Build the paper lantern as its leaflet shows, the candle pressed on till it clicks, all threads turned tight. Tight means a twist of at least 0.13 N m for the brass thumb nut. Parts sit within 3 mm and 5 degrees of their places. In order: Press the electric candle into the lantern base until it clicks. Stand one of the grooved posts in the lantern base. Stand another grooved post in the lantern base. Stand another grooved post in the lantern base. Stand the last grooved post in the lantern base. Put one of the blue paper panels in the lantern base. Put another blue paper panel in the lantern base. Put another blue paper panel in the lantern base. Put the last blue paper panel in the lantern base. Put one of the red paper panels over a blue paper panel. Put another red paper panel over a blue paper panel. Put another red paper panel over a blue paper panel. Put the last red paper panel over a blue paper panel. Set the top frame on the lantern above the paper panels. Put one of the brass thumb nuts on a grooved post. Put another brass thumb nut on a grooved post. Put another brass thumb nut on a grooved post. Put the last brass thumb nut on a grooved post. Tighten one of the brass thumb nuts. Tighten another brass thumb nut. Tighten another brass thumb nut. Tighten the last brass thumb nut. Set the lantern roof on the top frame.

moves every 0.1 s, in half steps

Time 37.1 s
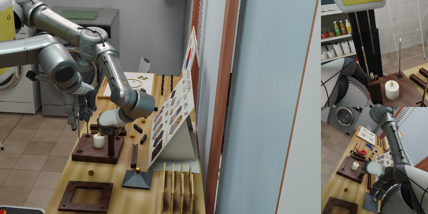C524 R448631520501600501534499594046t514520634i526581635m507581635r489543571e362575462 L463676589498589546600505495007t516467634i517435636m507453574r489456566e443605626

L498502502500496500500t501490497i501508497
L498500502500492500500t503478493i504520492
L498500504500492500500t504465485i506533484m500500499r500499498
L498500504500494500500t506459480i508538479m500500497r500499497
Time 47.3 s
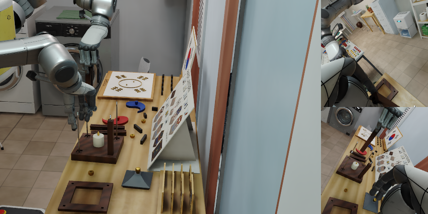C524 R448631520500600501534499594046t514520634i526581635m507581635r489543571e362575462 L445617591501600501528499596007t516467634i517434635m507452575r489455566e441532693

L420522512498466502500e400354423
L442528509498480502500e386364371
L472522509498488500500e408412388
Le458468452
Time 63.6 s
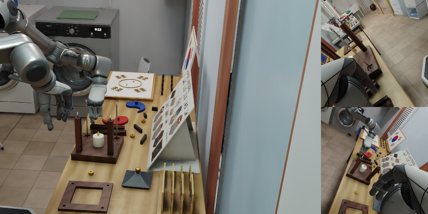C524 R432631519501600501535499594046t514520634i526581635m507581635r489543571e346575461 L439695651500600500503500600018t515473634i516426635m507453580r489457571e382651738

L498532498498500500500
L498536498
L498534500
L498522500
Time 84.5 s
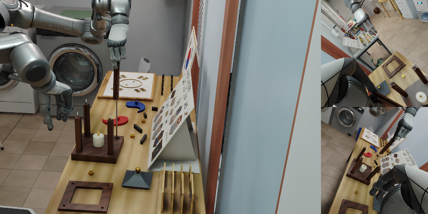C524 R432631519501600501535499594046t514520634i526581635m507581635r489543571e345575461 L466622620510599498506502600006t516465634i517434635m507452571r489455563e429616713

hold
L498502500
hold
hold
L500508498
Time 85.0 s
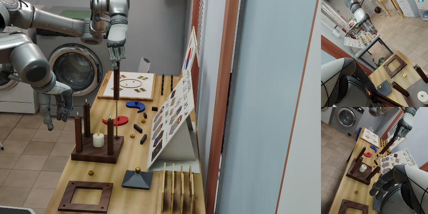C524 R432631519501600501535499594046t514520634i526581635m507581635r489543571e345575461 L466622619512599497505502600006t516465634i517434635m507451568r489454561e429616713

L500514496
L500516498
L500514500
L498512502
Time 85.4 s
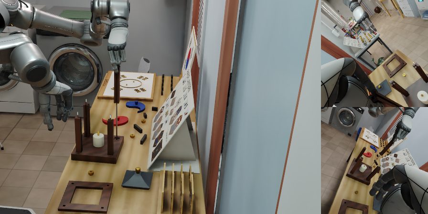C524 R432631519501600501535499594046t514520634i526581635m507581635r489543571e345575461 L466625619512599497505502600006t516465634i517434635m507451568r489454561e429618712

L498510502
L498508502
hold
hold
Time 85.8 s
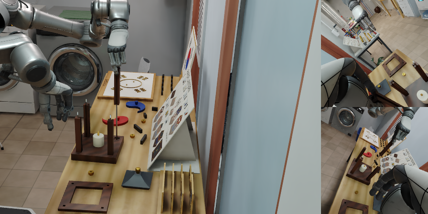C524 R432631519501600501535499594046t514520634i526581635m507581635r489543571e345575461 L466627619512599497505502600006t516465634i517434635m507451568r489454561e428619713

hold
L496518504498500498500
L494538508496500500500
L498558508497502514500e482538501
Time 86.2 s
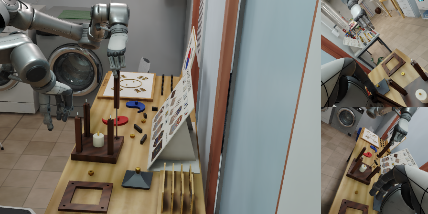C524 R432631519501600501535499594046t514520634i526581635m507581635r489543571e345575461 L465632620511599495505504600006t516465634i517434635m507451568r489454561e426622714

L504574506499502530500
L506582502502502542500
L508582500502502546500
L508580500502502546500
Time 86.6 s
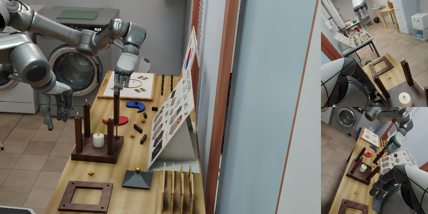C524 R432631519501600500535499594046t514520634i526581635m507581635r489543571e345575461 L466650620478598496506505600006t516465634i517434635m507451568r489454561e425628709

L508578500504502544500
L504568500504502536500
L502554500501502526500
L500542502501500514500
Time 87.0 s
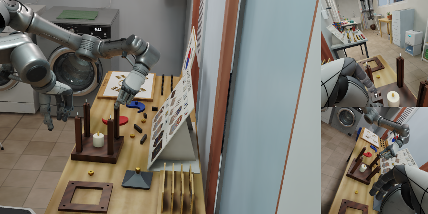C524 R432631519501600500535499594046t514520634i526581635m507581635r489543571e345575461 L466663620454589497506506600006t516465634i517434635m507451568r489454561e427632700

L500536502
L498538502
L498548502
L498548502
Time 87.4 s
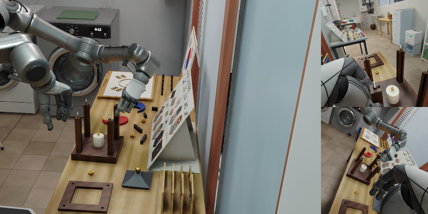C524 R432631519501600501535499594046t514520634i526581635m507581635r489543571e345575461 L466672620454589498505506600006t516465634i517434635m507451568r489454561e425635699

L498542502
L498526502
hold
hold
hold
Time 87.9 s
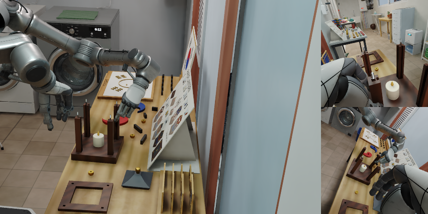C524 R432631519501600501535499594046t514520634i526581635m507581635r489543571e345575461 L466676620454589498505506600006t516465634i517434635m507451568r489454561e424637698

L498502502t503481494i503518494m500500501
L500502502500496500500t505468486i506530486r500501501
Lt506460480i507538480
L500502502500498498500t506460480i508538479m500500499r500500499
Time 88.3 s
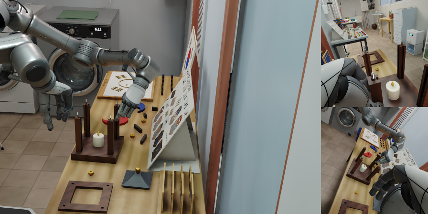C524 R432631519501600501535499594046t514520634i526581635m507581635r489543571e345575461 L466676620454589497504506600004t516463634i517435635m507452569r489455562e424637698

L502502504502500496500t506461480
L504502506504500496500t506461480
L498502500500500500500t506462480
L492502494494500504500t506462480r500499500
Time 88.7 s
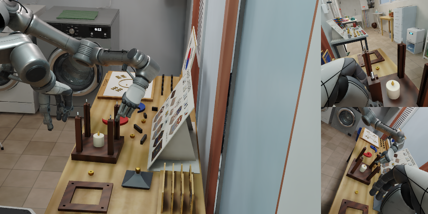C524 R432631519501600501535499594046t514520634i526581635m507581635r489543571e345575461 L467676620455589498504505600004t516463634i517435635m507452568r489454560e424637698

L498502500498498502500t506462480
L504500506504496496500t506461480
L498500508506496498500t506462481
L492502506502500504500t505462481
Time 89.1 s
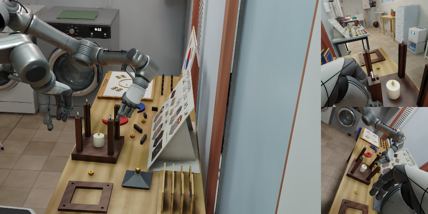C524 R432631519501600501535499594046t514520634i526581635m507581635r489543571e345575461 L467676620455589497502504600004t516463633i517435635m507452568r489453560e424637699

L498502498496504500500t505462481
L502502490494506496500t506462481
L498502498500504500500t506462480
L492502506506502504500t506462480
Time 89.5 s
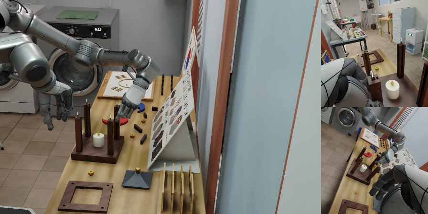C524 R432631519501600501535499594046t514520634i526581635m507581635r489543571e345575461 L467677620454589498505505600004t516463633i517435635m507452568r489453560e424637698

L494502504502498502500t505462481
L498502500498498498500t505462481
L500504500498498498500t505462481
L500506500t505462480
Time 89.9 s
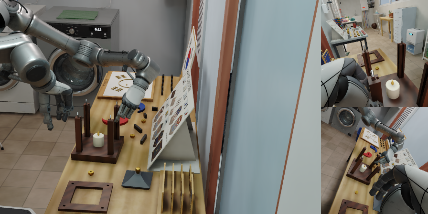C524 R432631519501600501535499594046t514520634i526581635m507581635r489543571e345575461 L466677620454589497504505600004t516463634i517435635m507452568r489453560e424638698

Lt505462480
Lt505462480
L498502500t505462480
Lt505462480
Ri500501500 Lt505462481
Rt500497501i499505501m499496498 Lt505462481
Rt498488502i496515502m498481487 Lt505462481
Rt496478501i495521501m499468466 Lt505462480
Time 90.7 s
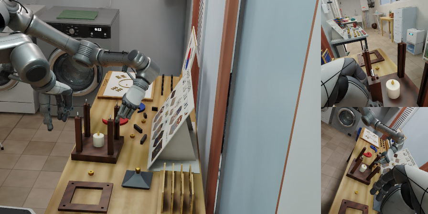C524 R432631519501600501535499594050t513515635i525588637m506574631r489543571e345575461 L467677620454589497504505600004t516463634i517435635m507452568r489453560e424638698

Rt496475499i494524498m500473455 Lt505462480
Rt498482497i494516497m501486465 Lt505462480
Rm501497483 Lt505462481
Rm501498493 Lt505462481
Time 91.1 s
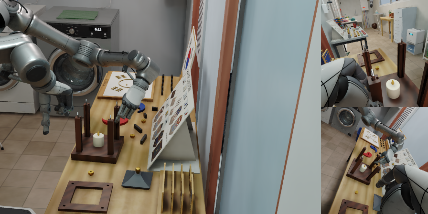C524 R432631519501600501535499594073t509491633i517612635m506547586r489543571e345575461 L467677620454589497504505600004t516463633i517435635m507452568r489453560e424638698

Rm500500495 Lt505462480
R500502502t501504501i500498501 Lt504470487i506530486
R516504501500506500500t501508501i499495501m500501498 Lt501489497i502511497
R538508500500514500500t502510501i500492501 Lt500501500i500499500
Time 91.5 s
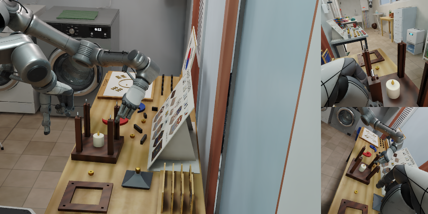C524 R432631519501600500535499594071t509492633i517610635m506547581r489543571e347576461 L467677620454589497504505600004t516463634i517435635m507452568r489453560e424638698

R568514501500524500500t502510500i500491500
R590518504500534498500t502510500i500490500 L498502502i500499500
R602518503500538498500t502510500i500490500 Lt500500499
R604518503500538498500t502510500i500490500 L500500502t500502500i500498500
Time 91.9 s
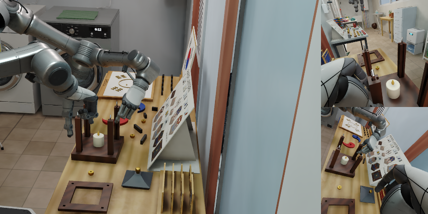C524 R452635519500600501557499582049t511507634i516596636m507547581r489543571e360587463 L467677620454589497504505600008t516466634i517432636m507452568r489453560e424638698

R604520503498538498500t502511500i500490500 L512488503t499507500i499493500m500501503r500501503
R604520503498538496500t502510500i500489500 L522470505t499508500i499491499m500503505r500503506
R604524503498538496500t502510500i500489500 L526442509500500498500t499505501i499495500m500501508r500503507
R602530503498538496500t501508500i500489500 L523422519502498494500t500501500i500499500m499500507r500502507
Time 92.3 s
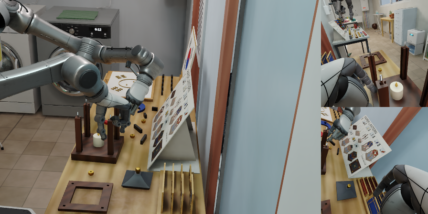C524 R475640520499600501577500563030t513519634i516583636m507547581r489543571e376597470 L471670621454589497504505600018t515473634i516424635m507454573r489456566e427633697

R600536503498538496500t501507500i500489500e570534541 L516420545501496486500m499499506
R596540503498536496500t501507500i500489500 L508434576503494478500m500500502r500500503
R594544503498534496500t502508500i500494500 L496444590503492474500m500500502
R594550503498534496500t501509500i500494500 L481456593503492474500m500500502
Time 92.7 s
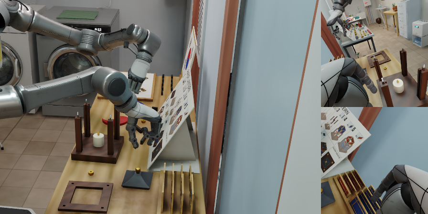C524 R497648521499600501591501540014t515528634i517570636m507547580r489543571e392604480 L474655635469595497499503600017t515473634i516425635m507453578r489456571e424628712

R592554502498534496500t500503499i500494498 L460472590503494476500i500501500
R592554502498534496500t501514496i503480494m500500497r500501498 L442488587503494478500
R592554502498534496500t500500501i500499500m499500500r500501500 L428504582503494482500
R592554502498534496500t500500501m500500501r500500501 L419516572501496484500
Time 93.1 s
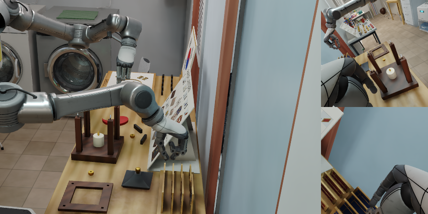C524 R516659521499600501598501519000t517538632i518557632m507547579r489544570e407612497 L465651652486599499495501600017t515473634i516425635m507454580r489456571e408628735

R590558500498532496500t500503499i500499500m500500501r500500501 L417522568501496484500
R578560500498528496500t500499500i499504501 L423522564501496486500
R546554500496520496500 L438516547502498490500
R518546499 L458512532502498494500
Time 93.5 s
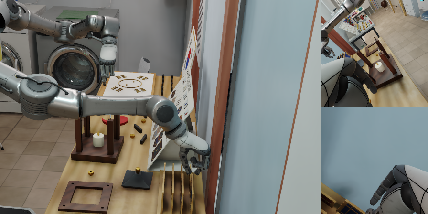C524 R534672522499600501600501497003t516536633i517564635m507547580r489544571e421614520 L447655667499600500492500600017t515473634i516425636m507454580r489456571e388628750

R504528496 L477508515
L490504502500500500500
hold
hold
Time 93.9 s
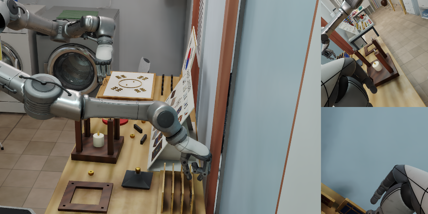C524 R535676522500600500600500496006t516535634i517566635m507547580r489544571e422615523 L444656669501600500491500600017t515473634i516425636m507454580r489456571e384628753

R496516498
R494530498
R494534500
R496530498
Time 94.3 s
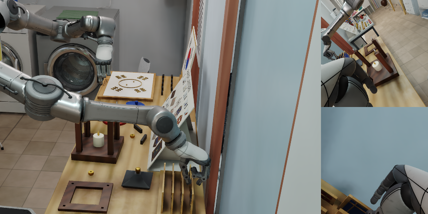C524 R535680522500600500600500496006t516535634i517566635m507547580r489544571e422617525 L444656669500600500491500600017t515473634i516425636m507454580r489456571e384628753

R498518498
R498506502
hold
R496500498
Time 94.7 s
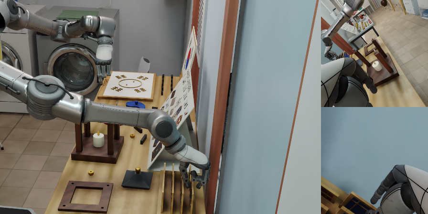C524 R535683522500600500600500496006t516535634i517566635m507547580r489544571e423618527 L444656669500600500491500600017t515473634i516425636m507454580r489456571e384628753

Rt500501500i500498500
Rt501504500i501495500
hold
Ri501495500
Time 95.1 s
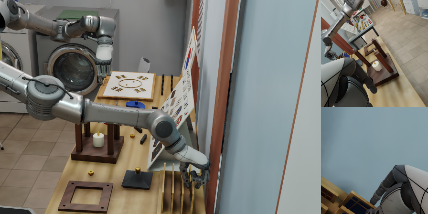C524 R535683522500600500600500496002t516537634i517563636m507547580r489544571e422618527 L444656669500600500491500600017t515473634i516425636m507454580r489456571e384628753

Rt500503500i500495500
R496500500500500498500i500495500
R496500500500500494500t500503501i500495500
R494500498500500490500t500501500i501497499
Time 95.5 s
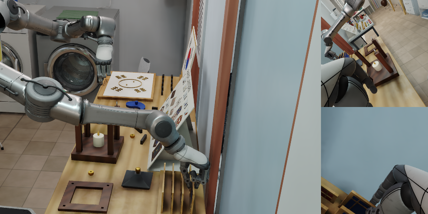C524 R535683522502600500600498496000t517539634i517558636m507547580r489544571e421619525 L444656669500600500491500600017t515473634i516425636m507454580r489456571e384628752

R494498500500500490500t500506498i501493497m500500498r500500499
R494486500t501511496i502491496m500500496r500500497e489500473
R496466502500500498500t501514495i501493497e495484474
R494436504t501514495i501494497m500500497r500500497
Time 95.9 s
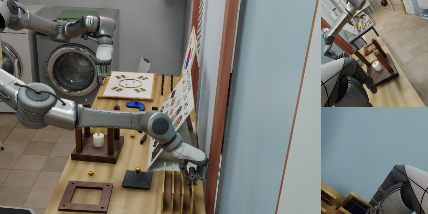C524 R534679522507600499600493495000t516538635i518554635m507547576r489544569e418619518 L444656669500600500491500600017t515473634i516425636m507454580r489456571e384628753

R488414509t501512496i501494497m500500497r500500497
R481402519t501512496i501494497m500500497r500500497
R477398525
R475396529t502512496i501495497m500500497r500501497
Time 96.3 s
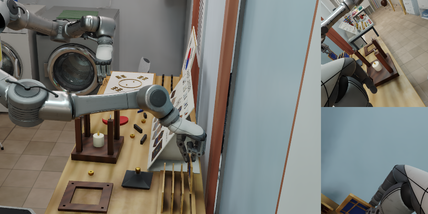C524 R531659525508600499600492495000t516538634i518554635m507547573r489544565e415613508 L444656669500600500491500600017t515473634i516425636m507454580r489456571e384628753

R475396531e497452474
R475396529500502502500t502513496i501495497m500500497r500501497
R473396527t502513496i501495497m500500497r500501497
R473396529
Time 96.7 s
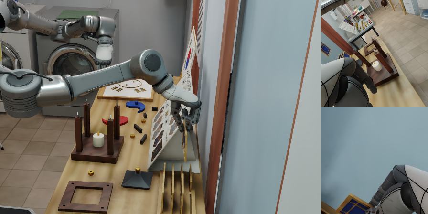C524 R526639531508600499600492494000t516538634i518554635m507547570r489545562e414603503 L444656669500600500491500600017t515473634i516425636m507454580r489456571e384628752

R475396531m500501498r500501498
R475396529
R473398531502500502500e508442502
R468400538
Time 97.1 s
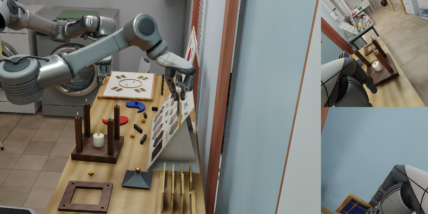C524 R520613538508600499600492494000t516538634i518554635m507548568r489546560e415593502 L444656669500600500491500600017t515473634i516425636m507454580r489456571e384628752

R460408544
R451428560500502502500
R441448573
R434472581
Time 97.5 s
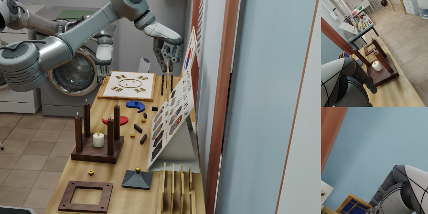C524 R512598549508600499599492493000t516538634i518554635m507548568r489546560e416585503 L444656669500600500491500600017t515473634i516425636m507454580r489456571e384628752

R432488585
R430498587500502502500
R430502587i501496498e515496521
R430508587
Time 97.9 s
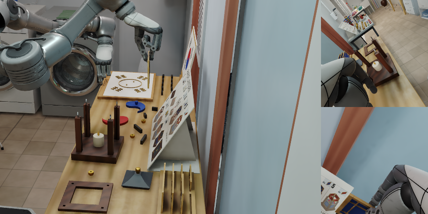C524 R497595567508600499599492492000t516538634i518554635m507548568r489546560e418585505 L444656669500600500491500600017t515473634i516425636m507454580r489456571e384628752

R430516586500500502500
R432532581e520510531
R438550577e513502523
R445568567t503514496i500496498e513510523
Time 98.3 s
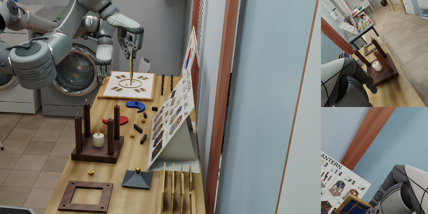C524 R480602586508600499599492491000t516538634i519554635m507548568r489546560e421587511 L444656669500600500491500600017t515473634i516425636m507454580r489456571e385628753

R451578560502502502500e511516521
R455588554e509514518
R456590550
R458588548
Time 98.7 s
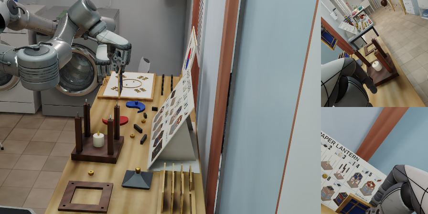C524 R470621599508600499599492490000t517538634i518554635m507548568r489546560e424592516 L444656669500600500491500600017t515473634i516425636m507454580r489456571e385628753

R462584544
R473570529
R485552515
R492528504
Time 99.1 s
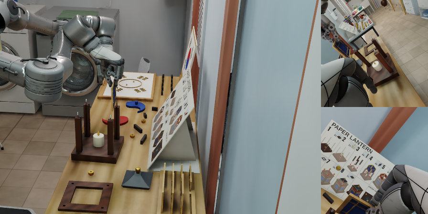C524 R465635605507600499599493490000t517538634i518554635m507548568r489546560e424602521 L444656669500600500491500600017t515473634i516425636m507454580r489456571e385628752

Rt504513496i501496498
Rt504513496i501496498
Rt504513496i501496498
Rt504514496i500496498
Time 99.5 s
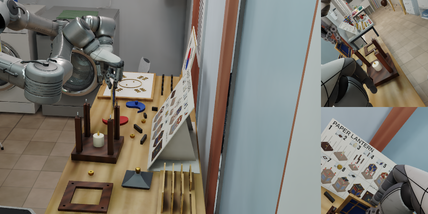C524 R464637606507600499599493490000t517538634i518554635m507548568r489546560e424603521 L444656669500600500491500600017t515473634i516425636m507454580r489456571e385628753

Rt504514496i500496498
R500500498t504513496i501496498
Rt504513495
R498500498t504513495
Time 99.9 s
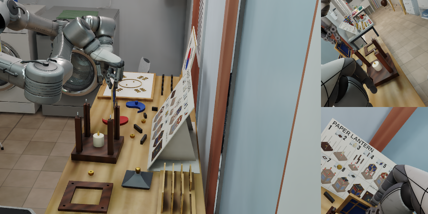C524 R465637606507600499599493490000t517539634i518555635m507548568r489546560e424603521 L444656669500600500491500600017t515473634i516425636m507454580r489456571e385628753

Rt504513495i500495497
Rt504513496
Rt504513496i501495498
R498504498500504500500t504513496i501496498
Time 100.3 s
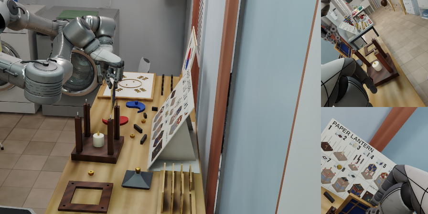C524 R464636606507600499599493490000t517538634i518554635m507548568r489546560e424603521 L444656669500600500491500600017t515473634i516425636m507454580r489456571e385628753

R500508496500510500500t504513496i501496498e502498506
R500512498500514498500t504513496i500496498e504496510
R500518498500514498500t504513496i500495498e504496510
R500522498500510500500t504513496e504494508
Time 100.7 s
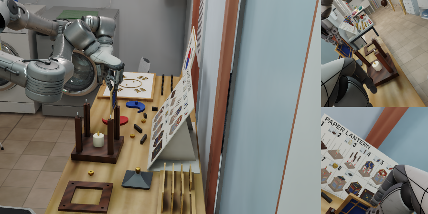C524 R465639605508600499598492481000t517539634i518554635m507548568r489546560e425602522 L444656669500600500491500600017t515473634i516425636m507454580r489456571e384628752

R498522498t504513496i501496498e502492502
R498518498t504513496i501496498e500494498
R498514498t504513496i501496498
R498510498t504513496i500496498
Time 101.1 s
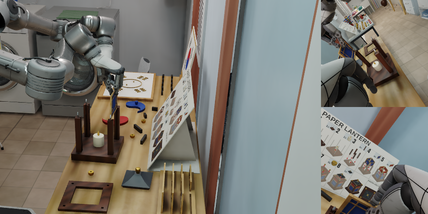C524 R465643605507600498598493480000t517539634i518555635m507548568r489546560e425602522 L444656669500600500491500600017t515473634i516425636m507454580r489456571e384628752

Rt504513496i500495498
R498504498t504513496
Rt504513496
Rt504513496i501496498
R498500498t504513496i501496498
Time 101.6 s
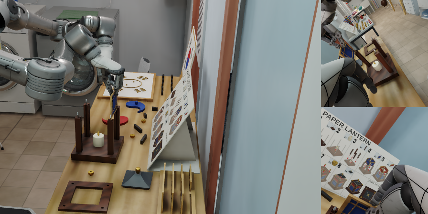C524 R465643605507600499598493480000t517539634i518555635m507548568r489546560e425602522 L444656669500600500491500600017t515473634i516425636m507454580r489456571e384628752

R498494498t504513496i501496498
R498488498t504513496i500495498
R498484500t504513496
R498488500t504513496
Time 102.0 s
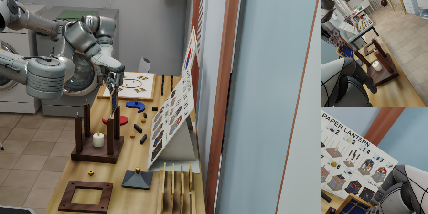C524 R465641605507600499598493480000t517539634i518554635m507548568r489546560e425601523 L444656669500600500491500600017t515473634i516425636m507454580r489456571e384628752

Rt504513496
Rt504513496
R498500500t504513496
Rt504513496
Rt504513496
R498502498t504513496
R496508498502498498500t504513496
